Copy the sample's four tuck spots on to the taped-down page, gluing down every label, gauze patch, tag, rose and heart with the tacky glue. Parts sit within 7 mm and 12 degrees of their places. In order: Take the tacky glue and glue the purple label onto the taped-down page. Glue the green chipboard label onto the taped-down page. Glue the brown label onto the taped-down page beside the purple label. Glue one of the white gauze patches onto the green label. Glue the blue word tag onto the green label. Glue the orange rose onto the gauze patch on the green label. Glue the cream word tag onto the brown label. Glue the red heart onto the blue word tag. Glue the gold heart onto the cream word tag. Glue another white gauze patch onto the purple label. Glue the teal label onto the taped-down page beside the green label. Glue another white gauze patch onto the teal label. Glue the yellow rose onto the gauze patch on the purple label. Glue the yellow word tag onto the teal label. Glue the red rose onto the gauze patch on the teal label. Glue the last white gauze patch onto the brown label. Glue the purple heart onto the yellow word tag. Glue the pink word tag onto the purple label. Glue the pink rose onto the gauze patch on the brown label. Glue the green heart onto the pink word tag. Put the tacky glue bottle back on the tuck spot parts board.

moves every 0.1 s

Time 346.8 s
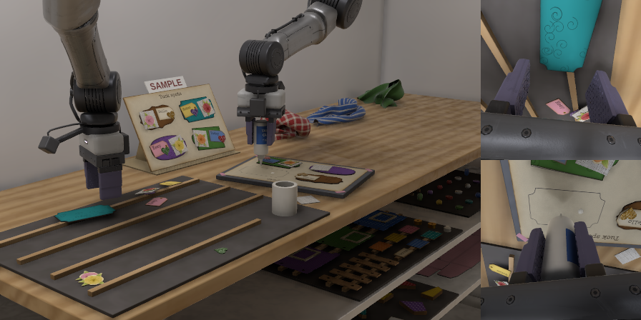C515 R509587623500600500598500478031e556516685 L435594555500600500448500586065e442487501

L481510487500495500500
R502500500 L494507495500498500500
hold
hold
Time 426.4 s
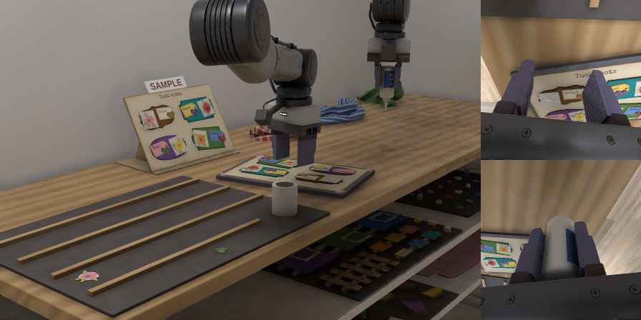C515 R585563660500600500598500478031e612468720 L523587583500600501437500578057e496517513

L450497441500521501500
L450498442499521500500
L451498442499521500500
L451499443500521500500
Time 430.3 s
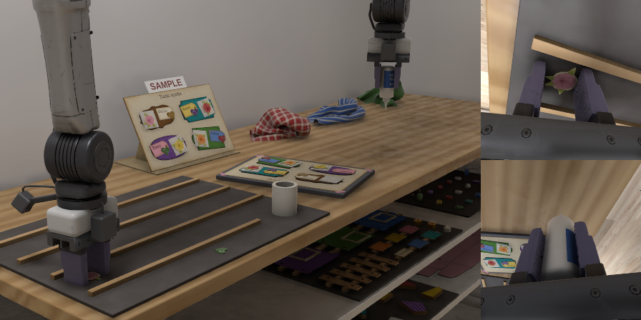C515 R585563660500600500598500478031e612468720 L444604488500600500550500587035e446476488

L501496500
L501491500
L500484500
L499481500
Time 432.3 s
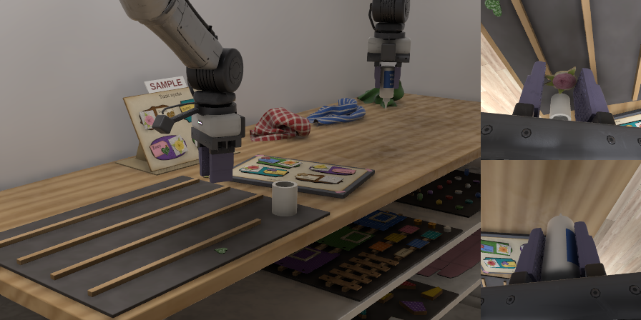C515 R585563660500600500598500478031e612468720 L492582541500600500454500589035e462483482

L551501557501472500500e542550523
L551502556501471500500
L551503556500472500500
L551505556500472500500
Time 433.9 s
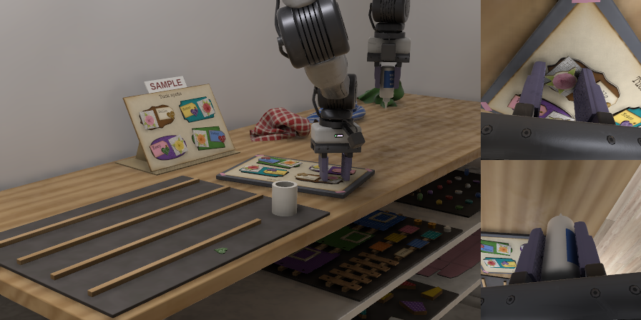C515 R585563660500600500598500478031e612468720 L548602604500600500400500492035e528519534

hold
hold
L499501500500500500507
hold
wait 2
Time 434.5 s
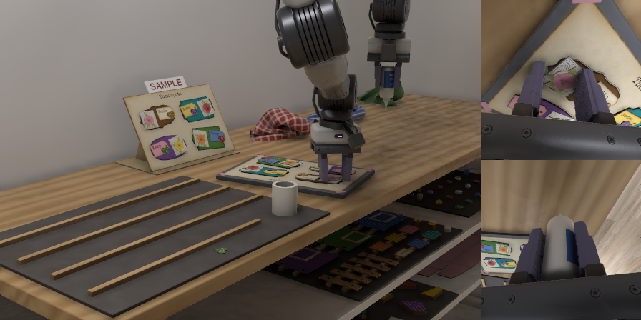C515 R585563660500600500598500478031e612468720 L549602604500600500400500491040e528519534

hold
hold
R498500499 L499500499
R493500492 L499495499
R485501483 L498489498
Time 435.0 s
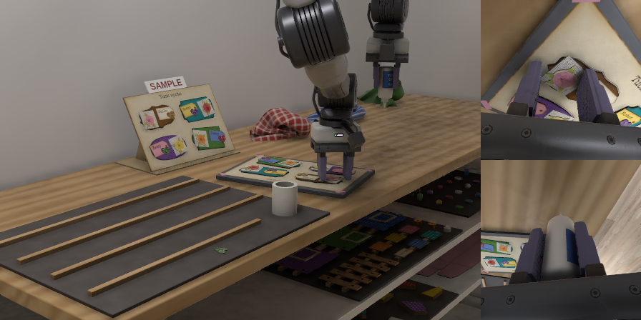C515 R583563658500600500598500478031e611469720 L548601604500600500400500491042e528519533

R473504469 L496481494500499500500
R464507460 L491477485500497500500
R460510454 L480476467499494500500
R461514455e461553473 L470478451499492500500
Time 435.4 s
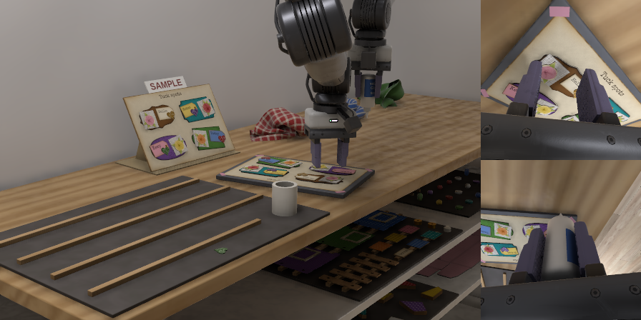C515 R569566642500600500598500478031e601487713 L543591595500600500401500486042e528517523

R462519456 L464482441500492500500
R463524459 L462487438500492500500
R468532465 L462492437500491500500
R475538472 L462495438500491500500e469471447
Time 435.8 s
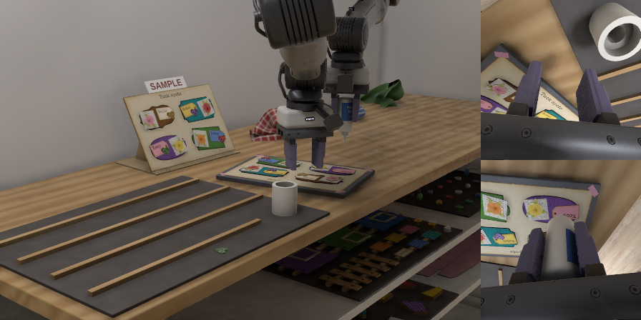C515 R555578626500600500598500478031e586505700 L528586570500600500403500474042e519508499

R485534483 L462498438500491501500e467469451
R493525492 L462500438500492501500
R500518499 L463502439500492500500
R501515500 L462504438500492500500
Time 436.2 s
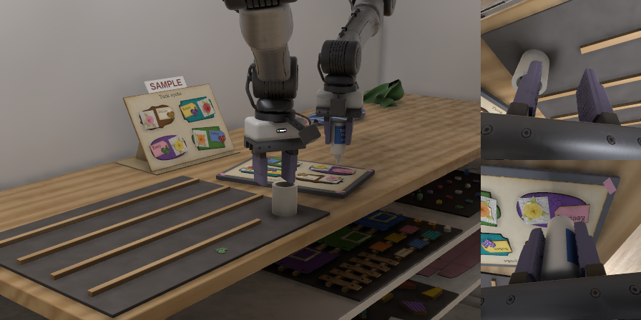C515 R553588623500600500598500478031e582511693 L512586545500600500407500463042e505495481

R500509500 L462507439500491500500
R500502500 L463511439500491500500
R500494501 L465516442500492500500
R500488502 L468521447500492500500
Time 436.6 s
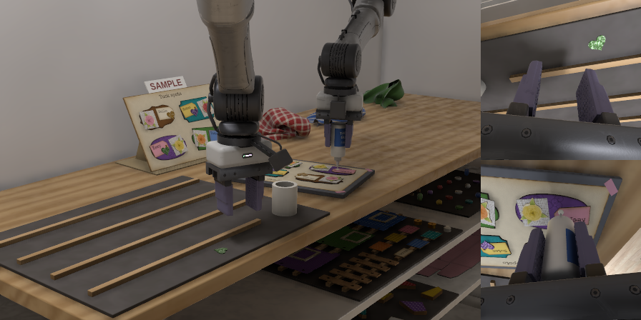C515 R552588623500600500598500478031e582511693 L498592521500600500412500452042e493482471

R503483509 L478522464500494500500
R507483516e506487517 L487520480500496500500
R507489515 L496513494
hold
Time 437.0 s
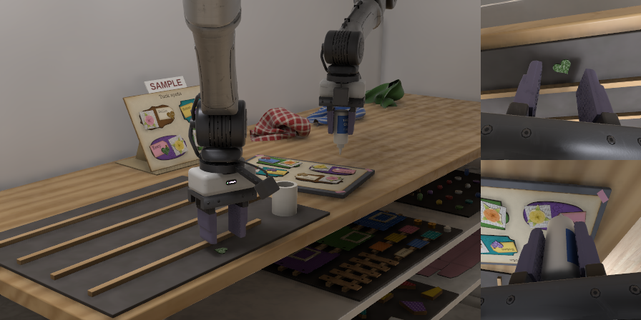C515 R554582628500600500598500478031e584507698 L493599513500600501415501447042e491482471

L501500499499500500500
hold
hold
R500499500 L500500500
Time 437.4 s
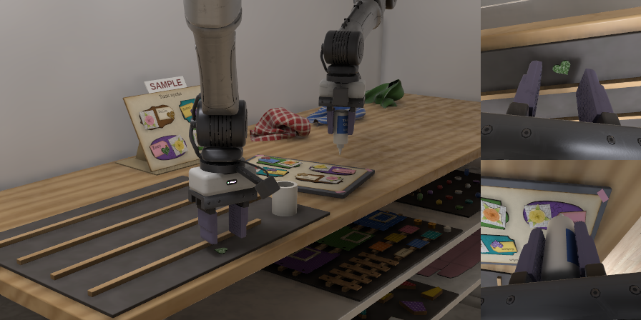C515 R554582628500600500598500478031e584507698 L493599513500600500415500447042e491482471

hold
R506497514500500500504 L500503500500500500494
R516493540 L500507500500499500500
R525491562 L501511502
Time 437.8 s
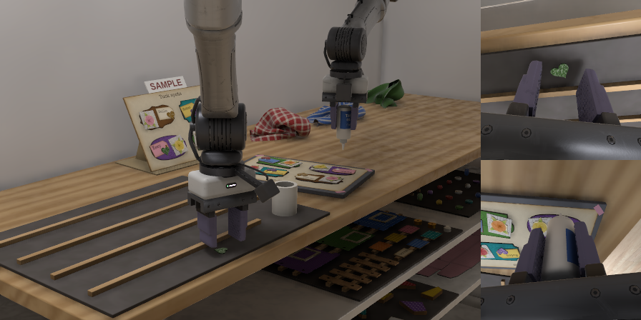C515 R558581638500600500598500478031e587503703 L493600513500600500416500447042e491483472

R529493570 L501513502
R528497567 L500511500500500500494
R527501565e524452528 L500508499500500500494
R520502550 L499505500500500500495
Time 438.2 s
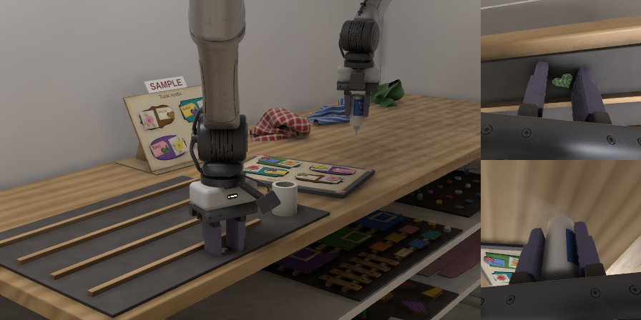C515 R569580665500600500598500478031e599482717 L493604513500600500416500446028e493486474

R510501526
R502500505
hold
R500500500
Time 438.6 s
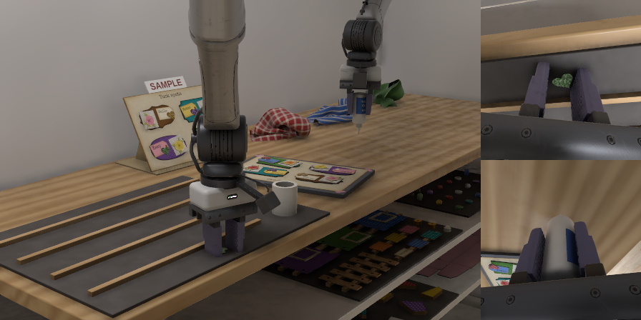C515 R571580668500600500598500478031e601478720 L493604513500600500416500446028e493486474

R502502504500500500507 L500502499500500500497
R505505513
R507505516 L501502499500500500497
hold
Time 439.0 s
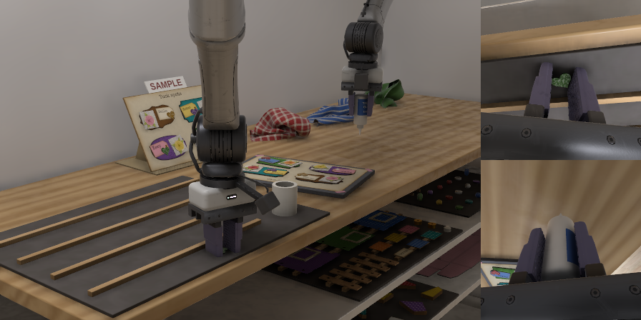C515 R573582673500600500598500478031e602476720 L493604513500600500416500446022e493486474

L501502500500500500497
hold
L500502500500500500497
R500500501
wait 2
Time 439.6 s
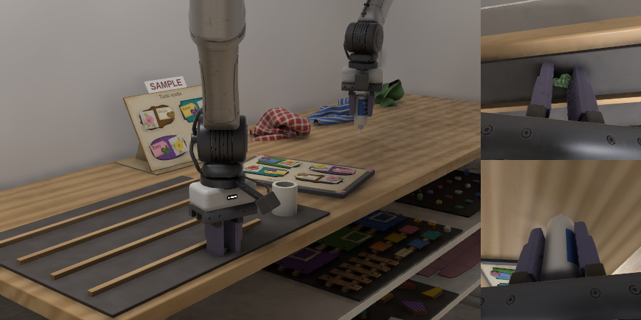C515 R573582673500600500598500478031e602476720 L493604513500600500416500446020e493486474

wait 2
L500499500
L500494500
L500488500
L499481500
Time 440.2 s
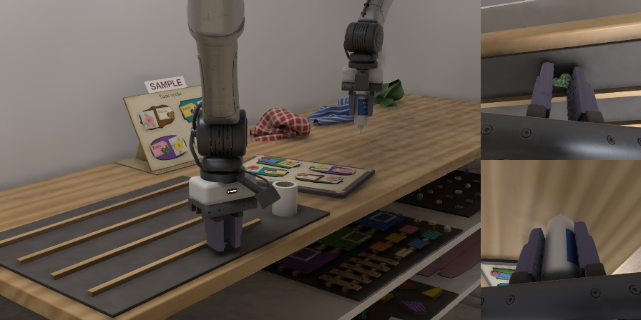C515 R573582673500600500598500478031e602476720 L493601513500600500416500446020e492485473

L500483500
L500490500
hold
hold
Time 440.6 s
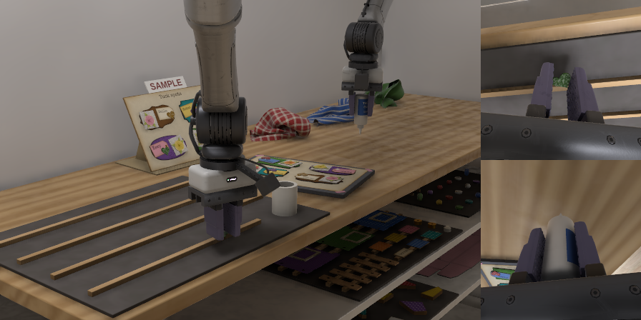C515 R573582673500600500598500478031e602476720 L493597513500600500416500446020e491481471

hold
L503490505500504500500
L507480512500510500500e491491496
L516473528500517500500
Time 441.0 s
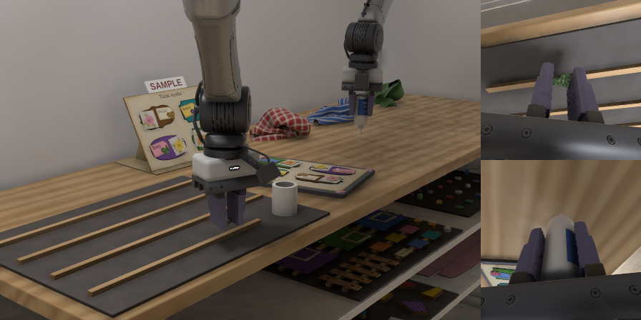C515 R573582673500600500598500478031e602476720 L495592516500600500411500454020e490479470

L524473544500522500500
L531478556500525500500
L533484559500526500500
L533489560500526500500
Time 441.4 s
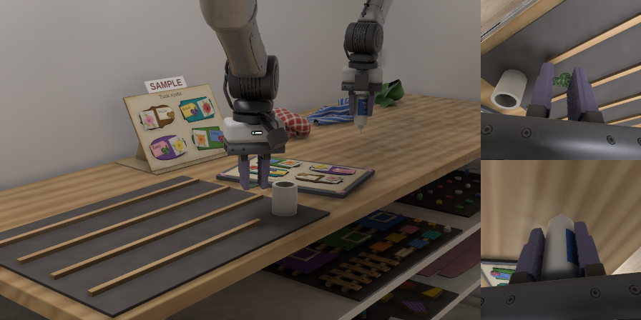C515 R573582673500600500598500478031e602476720 L507584538500600500401500488020e492486474

L533492560500526500500
L533494560500526500500
L533496560500526500500
L533499560501525500500
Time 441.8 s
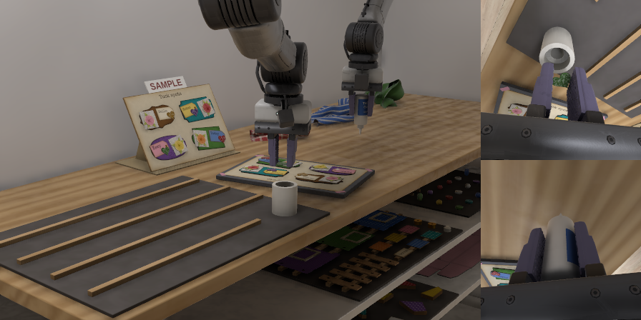C515 R573582673500600500598500478031e602476720 L520581563500600500403500525020e500502488

L534501560501525499500
L534502560500525499500
L533504560500526500500
L533506559500526500500
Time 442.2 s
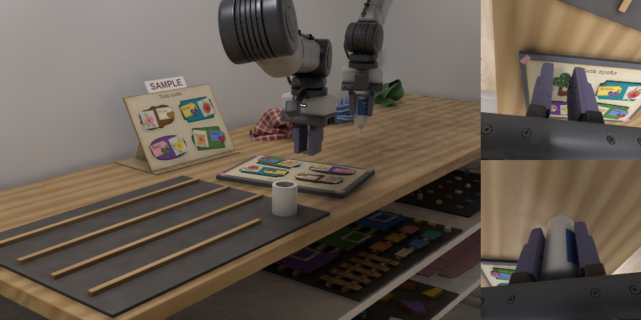C515 R573582673500600500598500478031e602476720 L534583587500600500418500558020e506516509

L533509559500525500500e510524564
L532512559500525500500
L531516558500525500500
L530523553500525499500
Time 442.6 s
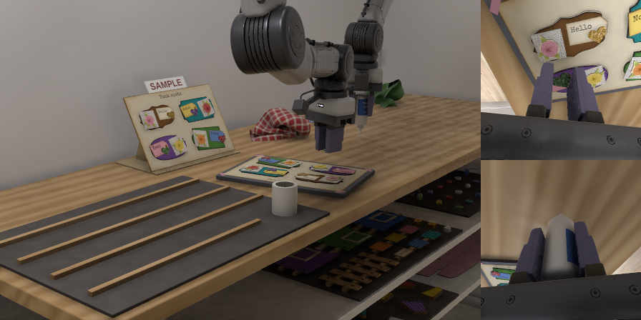C515 R573582673500600500598500478031e602476720 L547589611499600500444500583020e511524536

L527528547500524499500
L517528531500518499500
L509523515500512499500
L502518503
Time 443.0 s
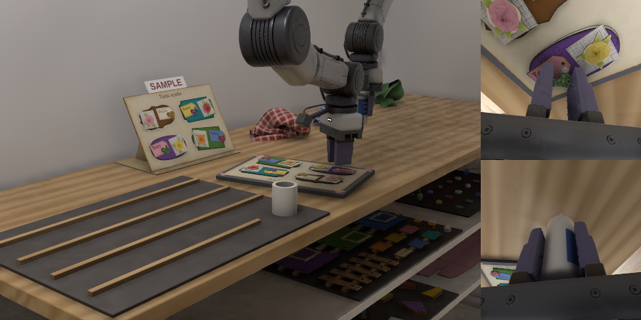C515 R573582673500600500598500478031e602476720 L553599622500600499465500594020e514524556

L500512500
L500507500
L501504499
L500502499500500500500
hold
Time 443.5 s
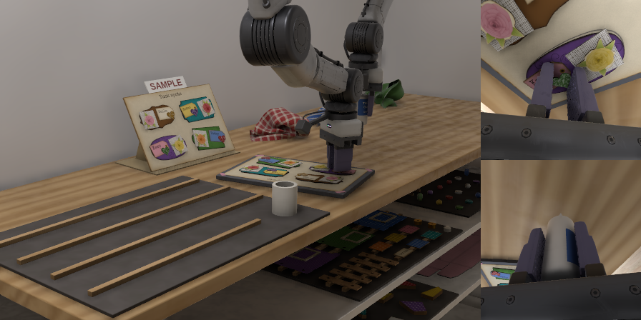C515 R573582673500600500598500478031e602476720 L553602622500600500465500594020e515524558

hold
L500501499500500500531
hold
hold
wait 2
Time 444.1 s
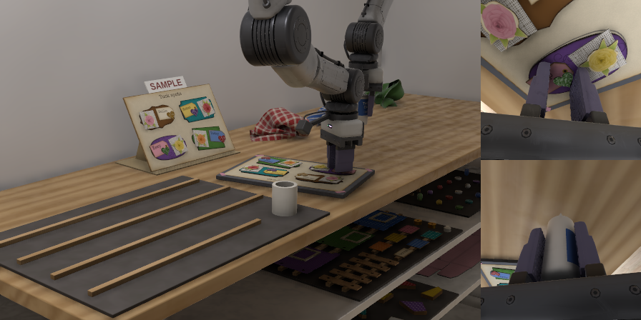C515 R573582672500600500598500478031e602476720 L554602621500600500465500594031e515524557

hold
hold
hold
hold
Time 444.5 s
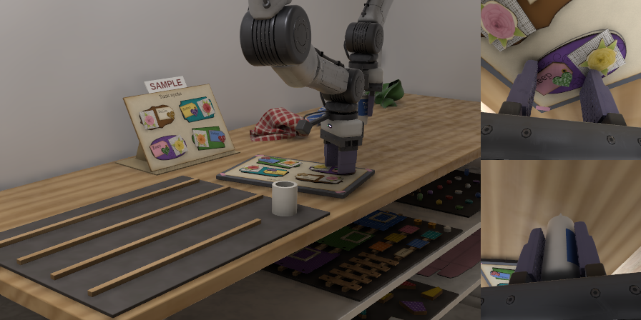C515 R573582673500600500598500478031e602476720 L554602622500600500465500594050e515524557

hold
L499498501
L499492501
R498496496 L498485499
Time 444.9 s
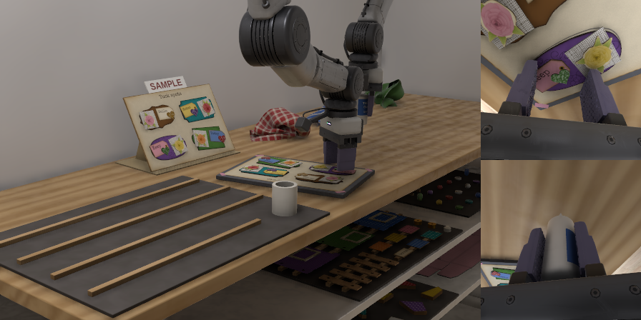C515 R573581673500600500598500478031e602476720 L553599622500600500465500594051e514524557

R494489487 L495478496
R486484471 L481473491
R478483453 L462470483
R471486439 L446473476
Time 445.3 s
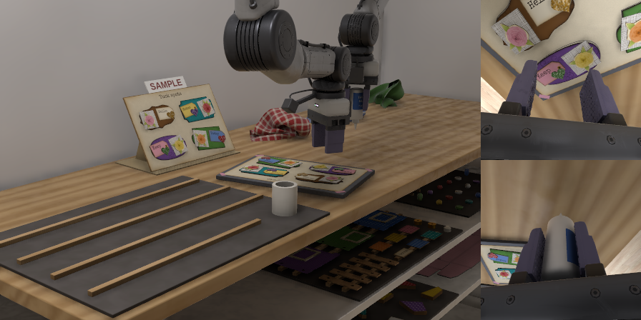C515 R566575659500600500598500478031e600481718 L543588618500600500465500594051e508525549

R469490435e469546476 L439478472
R469493436e464549469 L437484473
R469495436e463548463 L436489473
R470496435e464547456 L436493472
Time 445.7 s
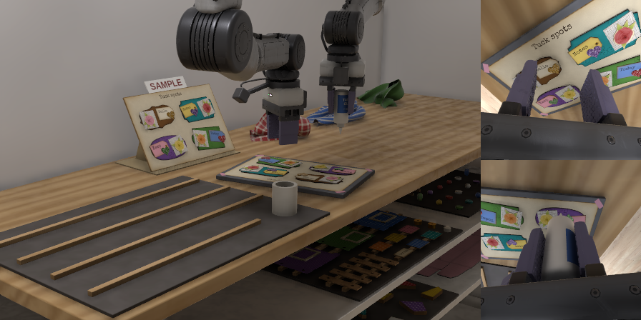C515 R554572633500600500598500478031e587500706 L518582607500600500465500594051e490523534

R470496435e464543451 L435495471
R469497435 L436497472
R470498435 L438499473
R470499435 L448501477
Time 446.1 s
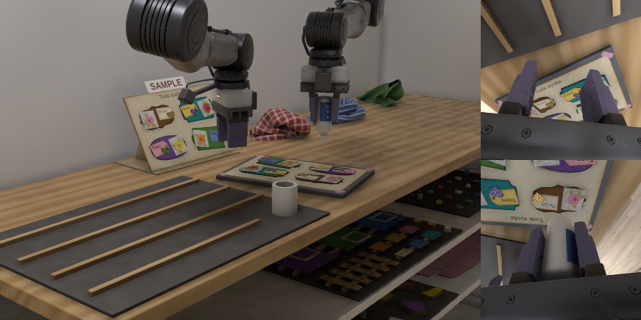C515 R541572606500600500598500478031e573516685 L492581595500600500465500594051e472516520

R470500436 L463503484
R470501436e466517437 L480503492
R470502436e467511437 L492502497
R470503437e470506437
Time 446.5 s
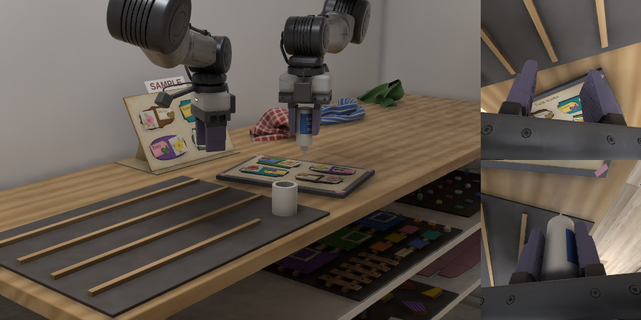C515 R529572580500600500598500478031e559524659 L485582592500600500465500594051e466512516

R471504437e473500437
R476506448 L500500500
R483507464
R491507482
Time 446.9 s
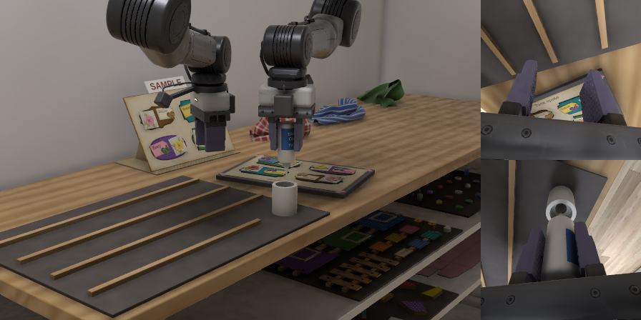C515 R520575561500600500598500478031e550523637 L485582592500600500465500594051e466512516

R497504493
hold
hold
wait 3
R500502500
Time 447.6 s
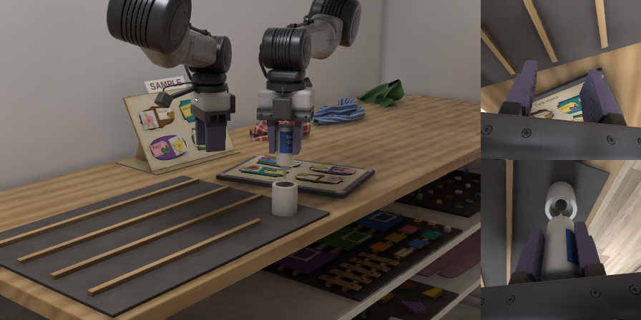C515 R520576560500600500598500478031e550523635 L485582592500600500465500594051e466512516

R500505500
R500506500
R500506500
R500505501
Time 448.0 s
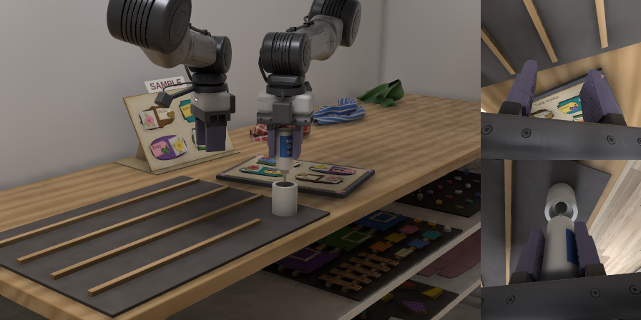C515 R520578560500600500598500478031e550523635 L485582592500600500465500594051e466512516

R501506501
R501506500
R500506500
R499505500
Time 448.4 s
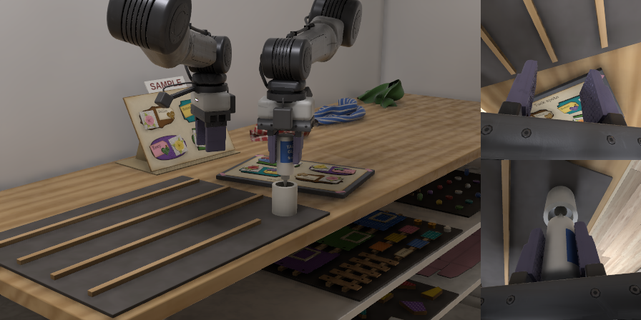C515 R520580560500600500598500478031e550523635 L485582592500600500465500594051e466512516

R500506500
R500506500
R500506499
R500505500
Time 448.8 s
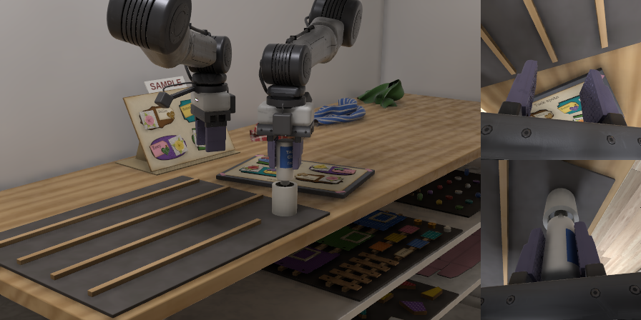C515 R520583560500600500598500478031e550523634 L485582592500600500465500594051e466512516

R500505500
R500506500
R500506500
R500506500
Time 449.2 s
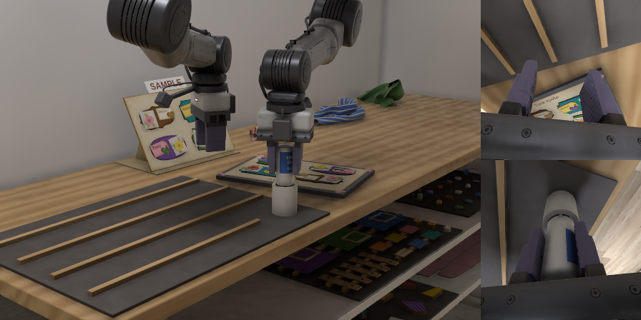C515 R520585560500600500598500478031e550523634 L485582592500600500465500594051e466512516

R500506500
R500506500
R500506500
R500506501
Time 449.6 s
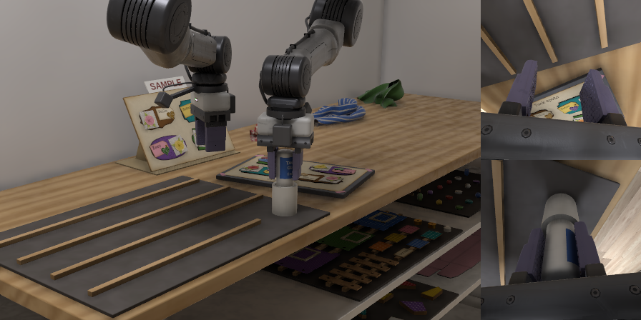C515 R520588560500600500598500478031e550522633 L485582592500600500465500594051e466512516

R500505500
R500505500
hold
R500500500
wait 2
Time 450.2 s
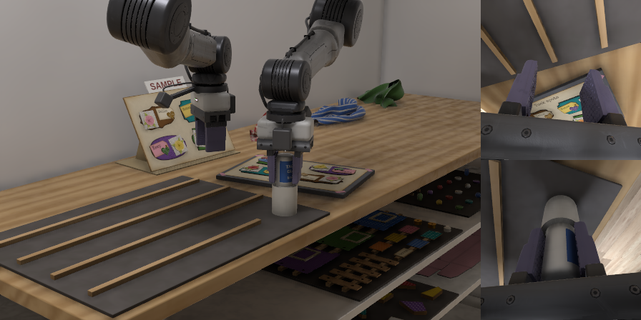C515 R520589560500600500598500478031e550522633 L485582592500600500465500594051e466512516

hold
hold
hold
R500500500500500500529
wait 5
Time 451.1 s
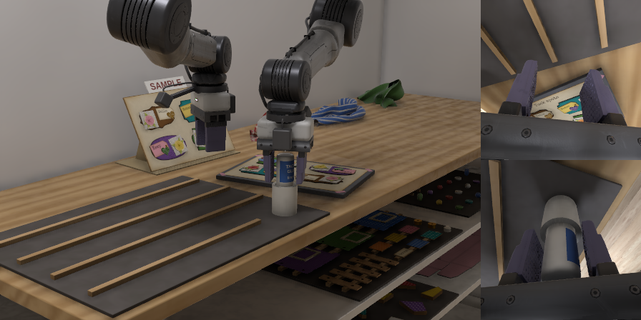C515 R520589560500600500598500478050e550522633 L485582592500600500465500594051e466512516

hold
hold
R500499500
R500492501
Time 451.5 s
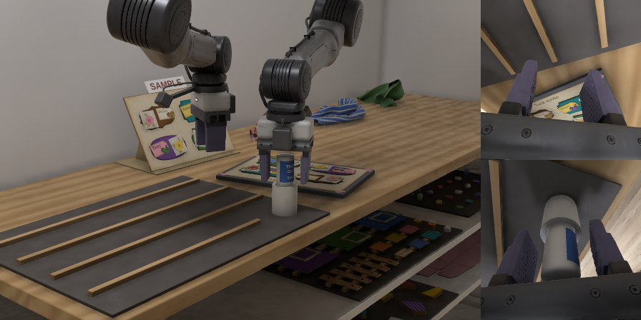C515 R520589560500600500598500478060e550522633 L485582592500600500465500594051e466512516

R500484501
R500473500
R500465500
R502456504
